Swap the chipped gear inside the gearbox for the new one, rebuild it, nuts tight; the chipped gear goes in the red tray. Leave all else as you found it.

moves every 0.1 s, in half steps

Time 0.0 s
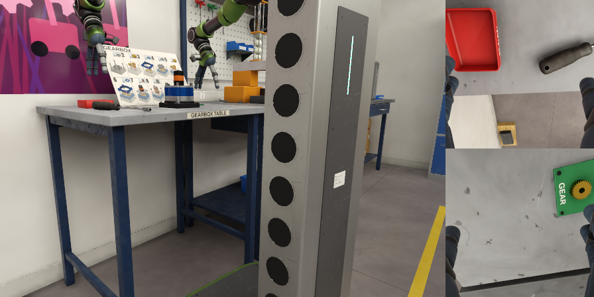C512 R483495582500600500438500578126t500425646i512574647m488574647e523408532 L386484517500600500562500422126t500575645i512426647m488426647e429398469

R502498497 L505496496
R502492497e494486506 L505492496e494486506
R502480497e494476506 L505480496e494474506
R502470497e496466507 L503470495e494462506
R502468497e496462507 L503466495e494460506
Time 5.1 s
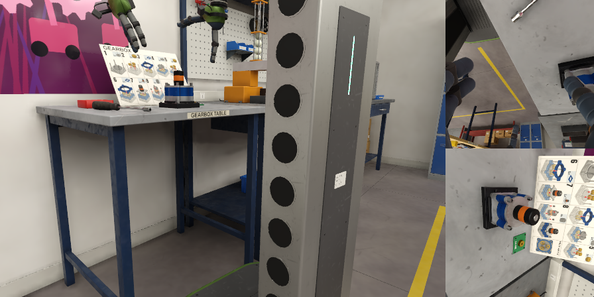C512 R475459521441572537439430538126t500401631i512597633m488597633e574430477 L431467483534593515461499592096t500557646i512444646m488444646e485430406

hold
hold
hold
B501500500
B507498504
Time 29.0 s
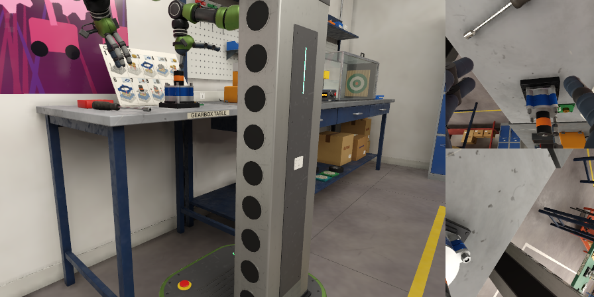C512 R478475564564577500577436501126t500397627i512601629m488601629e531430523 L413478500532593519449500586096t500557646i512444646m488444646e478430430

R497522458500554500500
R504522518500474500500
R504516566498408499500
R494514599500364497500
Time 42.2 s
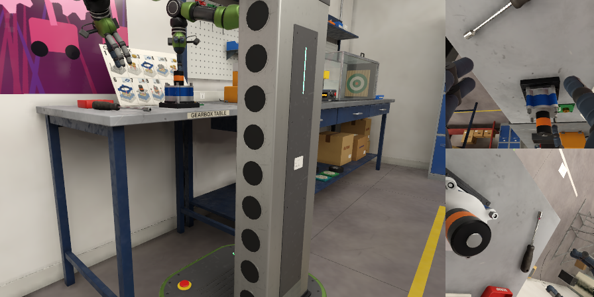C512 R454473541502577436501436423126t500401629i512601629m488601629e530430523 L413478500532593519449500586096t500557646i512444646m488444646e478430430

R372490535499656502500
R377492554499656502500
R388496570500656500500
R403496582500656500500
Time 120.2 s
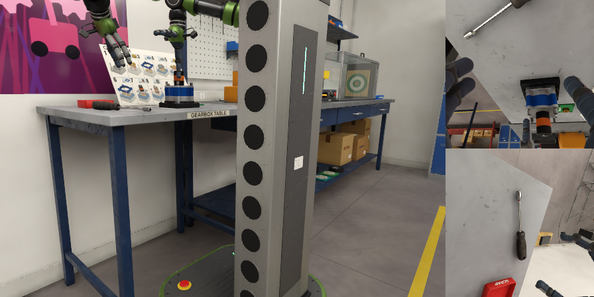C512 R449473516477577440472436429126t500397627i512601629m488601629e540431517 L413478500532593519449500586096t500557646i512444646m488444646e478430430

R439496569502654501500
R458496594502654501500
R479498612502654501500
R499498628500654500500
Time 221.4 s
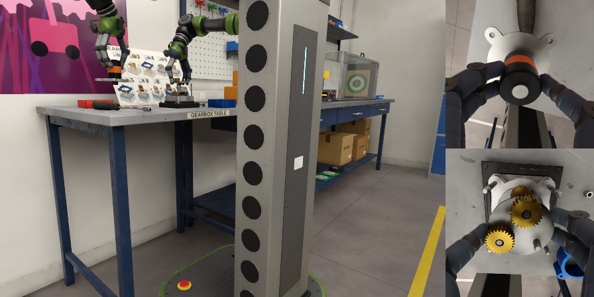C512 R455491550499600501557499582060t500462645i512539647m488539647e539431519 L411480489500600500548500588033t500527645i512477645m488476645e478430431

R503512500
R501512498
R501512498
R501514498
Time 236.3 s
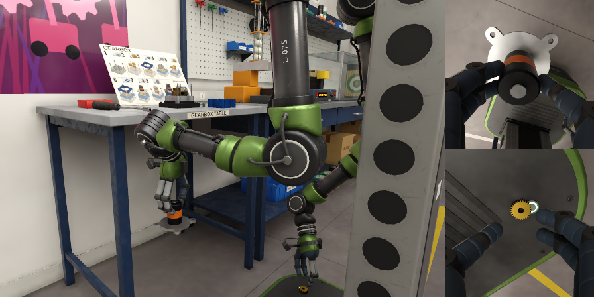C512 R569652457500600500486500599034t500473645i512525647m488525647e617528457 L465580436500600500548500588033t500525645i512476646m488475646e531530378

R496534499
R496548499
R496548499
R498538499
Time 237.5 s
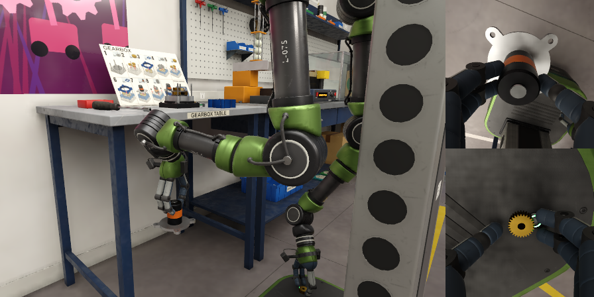C512 R568661457500600500486500599034t500473645i512525647m488525647e605530461 L465580436500600500548500588033t500525645i512476646m488475646e531530378

Rt500504500i500496500m500496500
Rt500505500i500495500m500495500
Rt500505500i500495500m500495500
Rt500505500i500495500m500495500
Rt500505500i500495500m500495500
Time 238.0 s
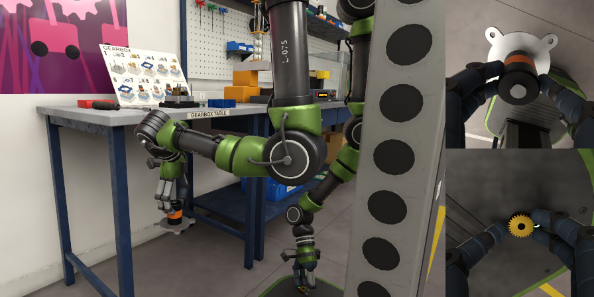C512 R568661457500600500486500599024t500479645i512520647m488520647e605530461 L465580436500600500548500588033t500525645i512476646m488475646e531530378

Rt500505500i500495500m500495500
Rt500505500i500495500m500495500
Rt500501500i500499500m500499500
Rt500505498i500497498m500496498
R501502498t500508496i500494497m500494497
R501500498t500509496i500493497m500492497
R500494500t500508497m500493498
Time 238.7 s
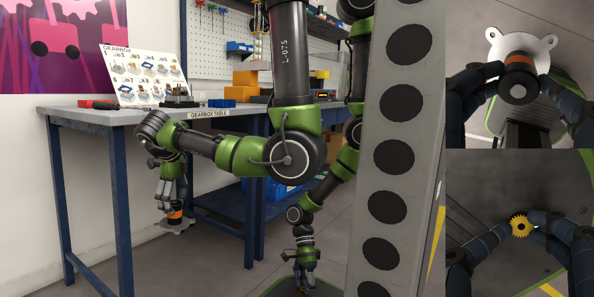C512 R568661457500600500486500599015t500484644i512516646m488516646e605530461 L465580436500600500548500588033t500525645i512476646m488475646e531530378

R500488500t500503499i500496499m500496499
R500486500t500502500
R501484498m500498499
Rt500502500i500498500m500497500
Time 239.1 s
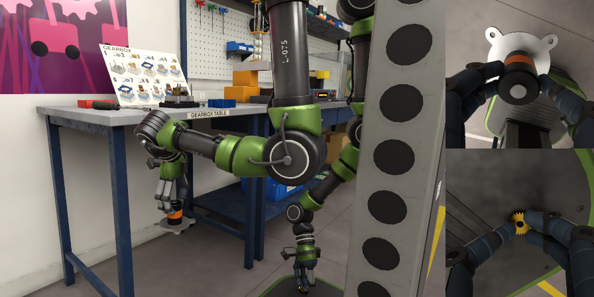C512 R568659457500600500486500599008t500487644i512512645m488513645e608530460 L465580436500600500548500588033t500525645i512476646m488475646e531530378

Rt500503499i500497499m500497499
Rt500499502i500500502m500500502
Rt500500502i500499501m500498501
Rt500501502i500498501
Rt500503500i500496500m500496500
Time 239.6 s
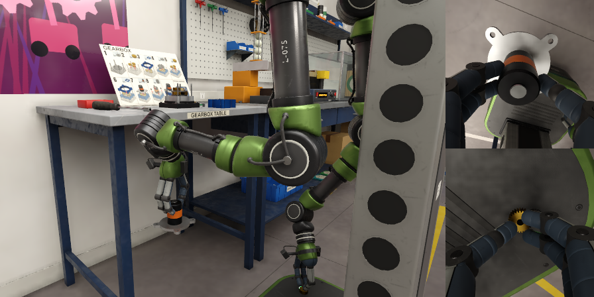C512 R568659457500600500486500599003t500489645i512510646m488509646e609530460 L465580436500600500548500588033t500525645i512476646m488475646e531530378

Rt500504500i500496500m500496500
Rt500493500i500507500m500507500
Rt500483500i500517500m500517500
Rm500517500
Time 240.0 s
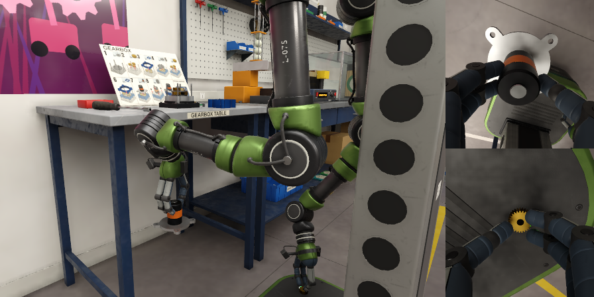C512 R568659457500600500486500599020t500480645i512518646m488517646e609530460 L465580436500600500548500588033t500525645i512476646m488475646e531530378

hold
Rt500496500
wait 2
R501506498
R501510498
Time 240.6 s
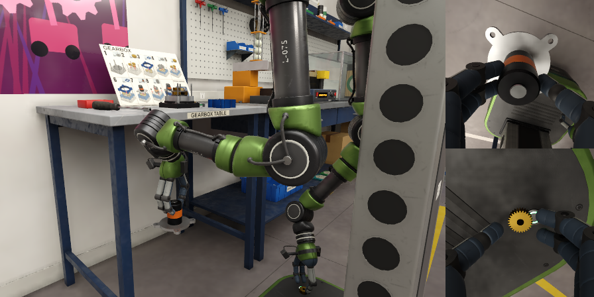C512 R568659457500600500486500599034t500474645i512525646m488525646e609530460 L465580436500600500548500588033t500525645i512476646m488475646e531530378

R501514498
R501514498
hold
hold
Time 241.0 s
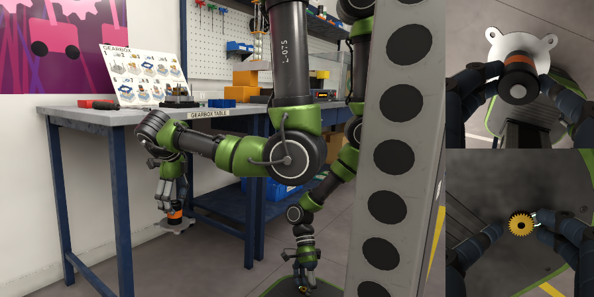C512 R568661457500600500486500599034t500474645i512525646m488525646e606530461 L465580436500600500548500588033t500525645i512476646m488475646e531530378

hold
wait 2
R501502498 L501498498
R501504498 L501500498
R500504500e500506500
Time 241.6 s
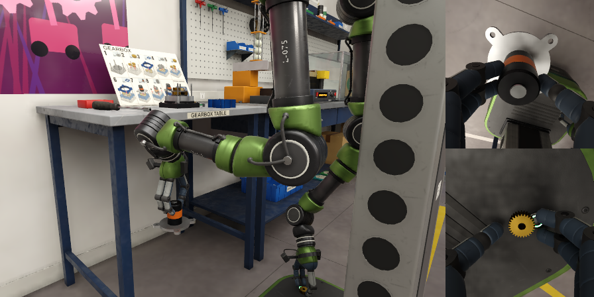C512 R568662456500600500486500599034t500474645i512525646m488525646e606530461 L465580436500600500548500588033t500525645i512476646m488475646e531530378

R500504500e503506500 L500500500t500472489i500523491
hold
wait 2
Rt500501500i500499500m500499500
Rt500504500i500496500m500496500
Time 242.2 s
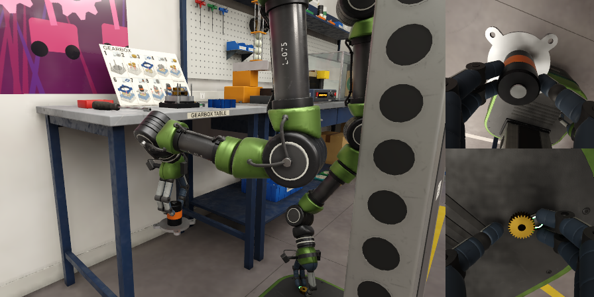C512 R568662456500600500486500599033t500474645i512525646m488525646e606531461 L465581436500600500548500588033t500525645i512476646m488475646e531530378

hold
Rt500504500i500496500m500496500
Rt500504500i500496500m500496500
Rt500504500i500496500m500496500
Rt500504500i500496500m500496500
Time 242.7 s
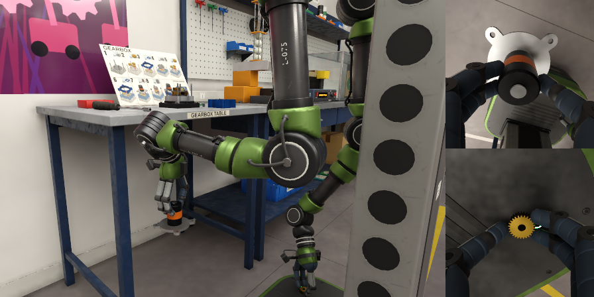C512 R568662456500600500486500599021t500481645i512519646m488519646e606531461 L465581436500600500548500588033t500525645i512476646m488475646e531530378

Rt500504500i500496500m500496500
Rt500499500i500501500m500499500
Rt500503499i500498499m500498499
Rt500507497i500495498m500495498
Rt500511496i500492497m500492497
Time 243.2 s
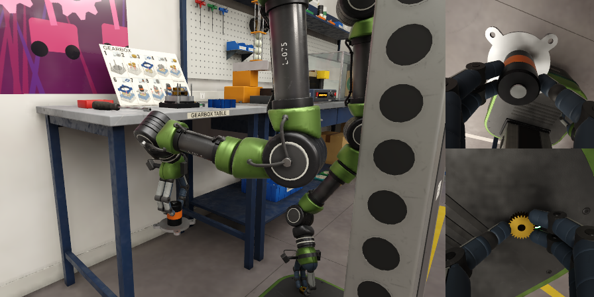C512 R568662456500600500486500599018t500483645i512518646m488517646e606531461 L465581436500600500548500588033t500525645i512476646m488475646e531530378

hold
R500494500
R500488500
R500482500
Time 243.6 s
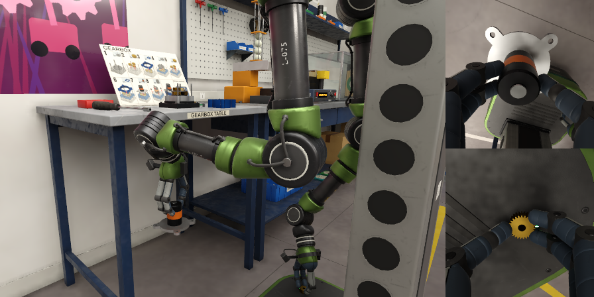C512 R568661456500600500486500599017t500483645i512517646m488517646e607531461 L465581436500600500548500588033t500525645i512476646m488475646e531530378

R500478500
R500482500
hold
hold
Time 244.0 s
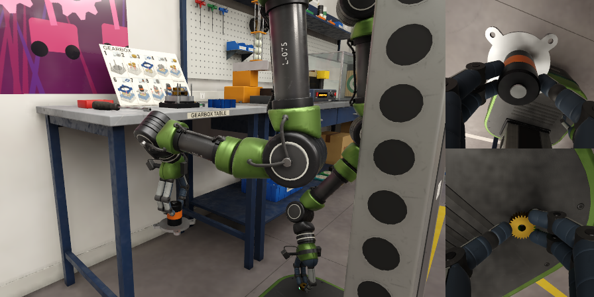C512 R568659456500600500486500599017t500483645i512517646m488517646e610530459 L465581436500600500548500588033t500525645i512476646m488475646e531530378

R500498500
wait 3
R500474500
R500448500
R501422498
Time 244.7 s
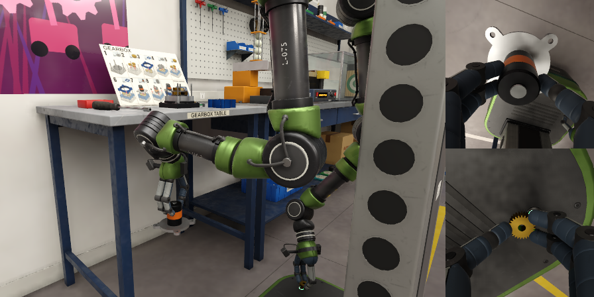C512 R568655457500600500486500599017t500483645i512517646m488517646e614530458 L465581436500600500548500588033t500525645i512476646m488475646e531530378

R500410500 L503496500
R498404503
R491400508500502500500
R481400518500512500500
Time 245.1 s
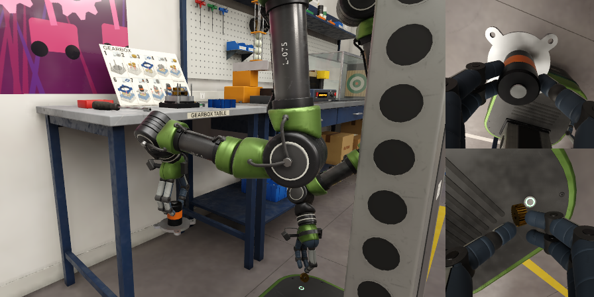C512 R568640457500600500486500599005t500490642i512513644m488512644e625526454 L465581436500600500548500588033t500525645i512476646m488475646e531530378

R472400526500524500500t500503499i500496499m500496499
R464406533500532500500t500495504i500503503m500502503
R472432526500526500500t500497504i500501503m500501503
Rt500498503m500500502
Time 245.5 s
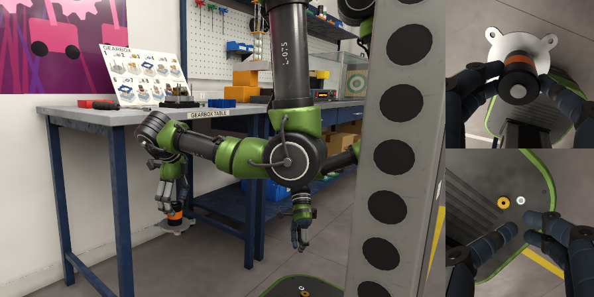C512 R563625461500600500500500600007t500488645i512513646m488512646e629524449 L465581436500600500548500588033t500525645i512476646m488475646e531530378

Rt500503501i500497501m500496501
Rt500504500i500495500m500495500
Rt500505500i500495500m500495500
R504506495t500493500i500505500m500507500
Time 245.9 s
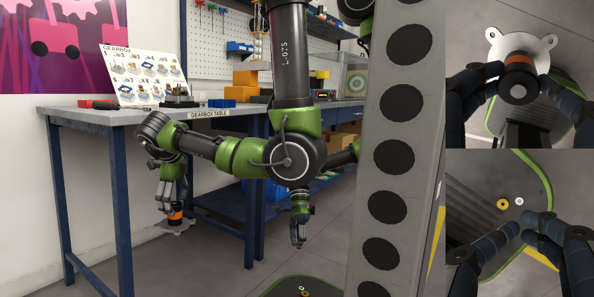C512 R562624462500600500502500600000t500492645i512509647m488507647e629524448 L465581436500600500548500588033t500525645i512476646m488475646e531530378

R508524483500502500500t500484500i500514500m500516500
R516548469500504500500i500514500m500515500
R522572459500506500500
R527590452500508500500
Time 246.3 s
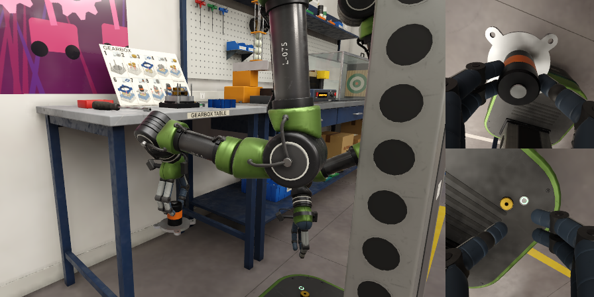C512 R564630458500600500504500600027t500477645i512521647m488521647e630524451 L465581436500600500548500588033t500525645i512476646m488475646e531530378

R524600453500508500500
R521604460500508500500
R512598474
R507582488
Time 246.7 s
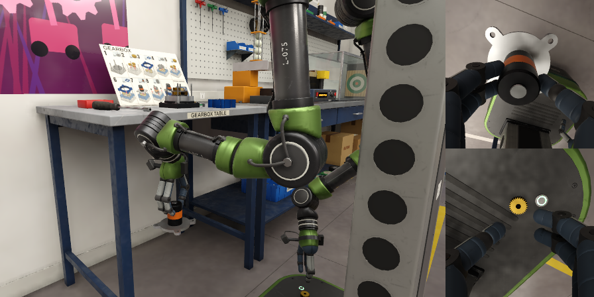C512 R567647452501600500508500600029t500476645i512523647m488523647e625527459 L465581436500600500548500588033t500525645i512476646m488475646e531530378

R504550495
R501524498
hold
hold
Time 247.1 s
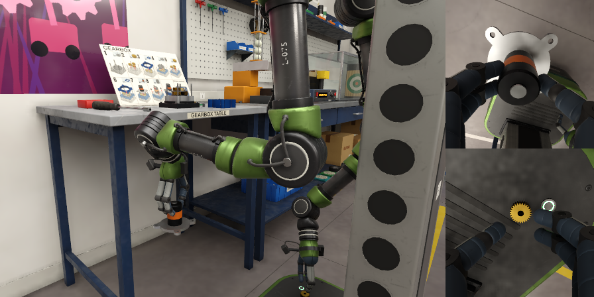C512 R568653451501600500508500600029t500476645i512523647m488523647e620528460 L465581436500600500548500588033t500525645i512476646m488475646e531530378

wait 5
R500500500
hold
hold
R498514499
R498526499502500501500
R498534499
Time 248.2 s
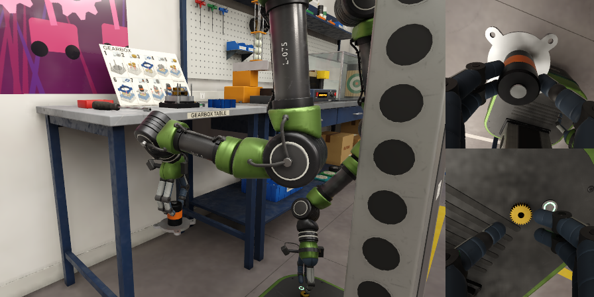C512 R567655451500600500508500600029t500476645i512523647m488523647e618529461 L465581436500600500548500588033t500525645i512476646m488475646e531530378

R500534500
R500530500
R500524500
R500516500
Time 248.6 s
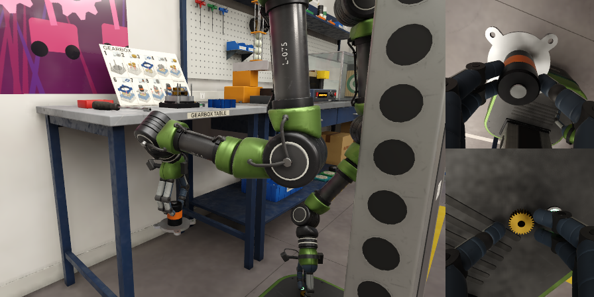C512 R567660451500600500508500600029t500476645i512523647m488523647e612530462 L465581436500600500548500588033t500525645i512476646m488475646e531530378

hold
hold
hold
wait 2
R500502500 L501498498
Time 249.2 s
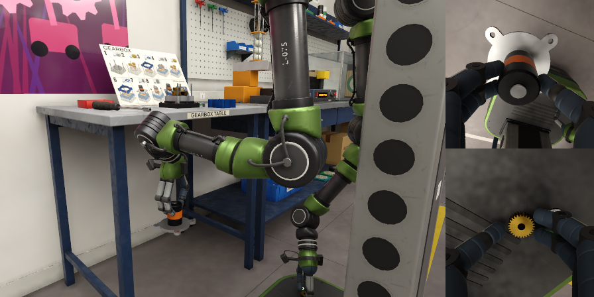C512 R567661451500600500508500600029t500476645i512523647m488523647e611530462 L465581436500600500548500588033t500525645i512476646m488475646e531530378

L501500498
R500504500e501506498
L500500500
hold
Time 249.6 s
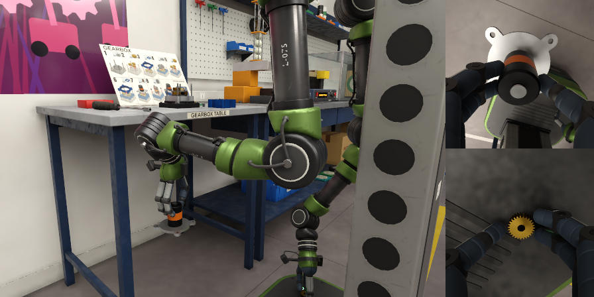C512 R567662451500600500508500600029t500476645i512523647m488523647e611531462 L465582436500600500548500588033t500525645i512476646m488475646e531531378

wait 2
Rt500502500i500497500m500497500
Rt500505500i500495500m500495500
Ri500495500m500495500
Rt500505500i500495500m500494500
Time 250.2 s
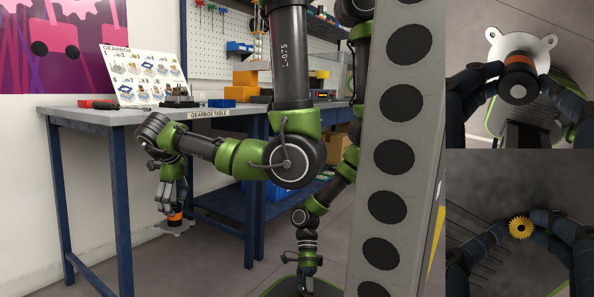C512 R567662451500600500508500600020t500481646i512518647m488518647e611531462 L465582436500600500548500588033t500525645i512476646m488475646e531531378

Rt500505500i500495500m500494500
Rt500501500i500499500m500499500
Rt500503499i500497499m500497499
Rt500507497i500495497m500495497
Ri500495498
R500494500i500494498m500494498
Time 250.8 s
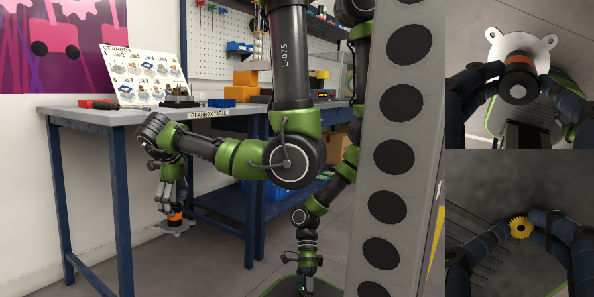C512 R567662451500600500508500600017t500482645i512517646m488517646e611531462 L465582436500600500548500588033t500525645i512476646m488475646e531531378

R500488500
R500480500
R501478498
R503484500
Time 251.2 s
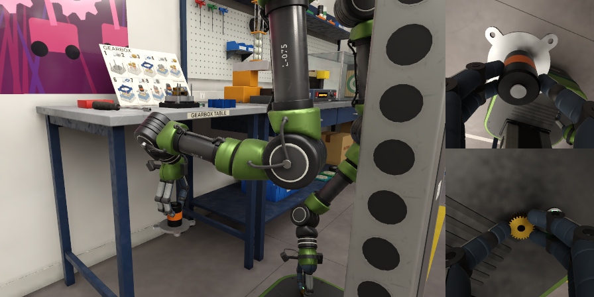C512 R567660451500600500508500600017t500482645i512517646m488517647e614531461 L465582436500600500548500588033t500525645i512476646m488475646e531531378

hold
R500496500
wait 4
R500498500
R500496500
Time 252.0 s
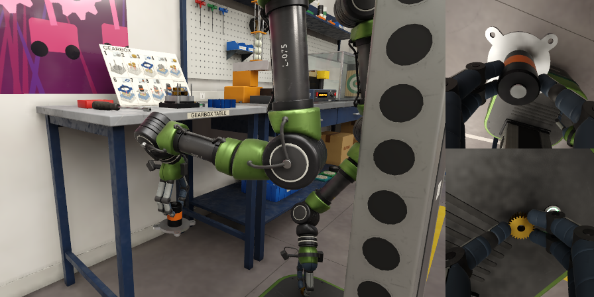C512 R567658451500600500508500600017t500482645i512517646m488517647e615530461 L465582436500600500548500588033t500525645i512476646m488475646e531531378

R500492500
R501488498
R500486500
R500484500
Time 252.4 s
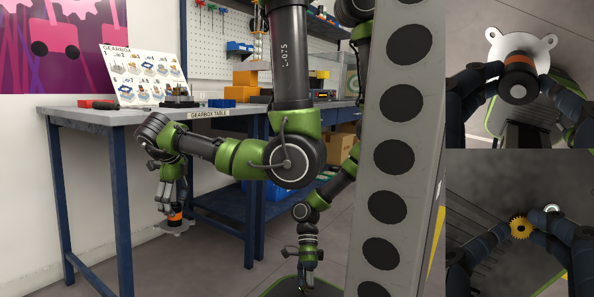C512 R567657451500600500508500600017t500482645i512517646m488517647e617530461 L465582436500600500548500588033t500525645i512476646m488475646e531531378

R500480500
R503476500
R503474500
R500474500
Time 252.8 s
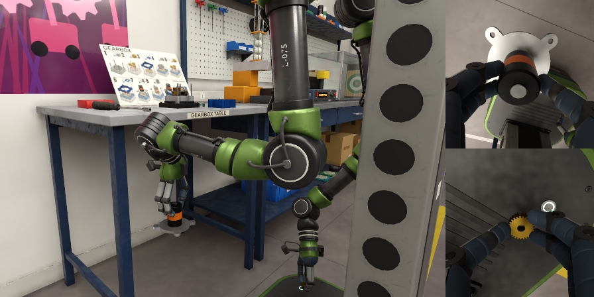C512 R567653451500600500508500600017t500482645i512517646m488517647e621529460 L465582436500600500548500588033t500525645i512476646m488475646e531531378

R500472500
R500472500
R500474500
R500476500
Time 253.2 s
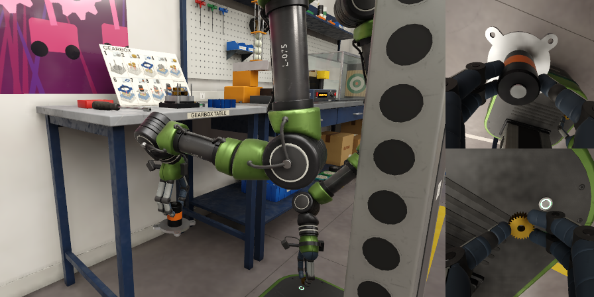C512 R567649451500600500508500600017t500482645i512517646m488517647e624528460 L465582436500600500548500588033t500525645i512476646m488475646e531531378

R501480498
R500484500
R500490500
R500494500
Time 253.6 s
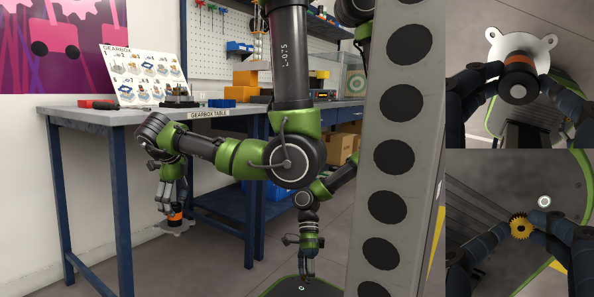C512 R567646451500600500508500600017t500482645i512517646m488517647e626527459 L465582436500600500548500588033t500525645i512476646m488475646e531531378

hold
hold
hold
R501490498
R501482498
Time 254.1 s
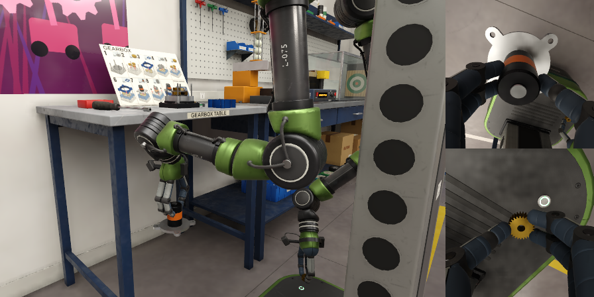C512 R567645451500600500508500600017t500482645i512517646m488517647e627527459 L465582436500600500548500588033t500525645i512476646m488475646e531531378

R503468500
R500458500
R499444502
R499432502
